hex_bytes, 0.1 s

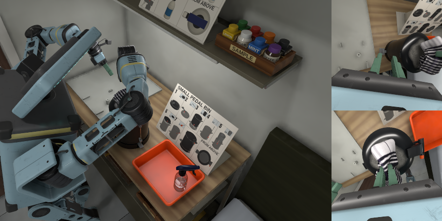R -141 804 912, -2 100 1, 44 1 -90, 10. L -261 823 1078, 48 87 -10, 33 -29 -90, 28. Base. Camera 1137, 3 72 70, 100 -5 0

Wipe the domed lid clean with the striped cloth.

8027FE8A3800800800F3D800800800800800800BFC800800800
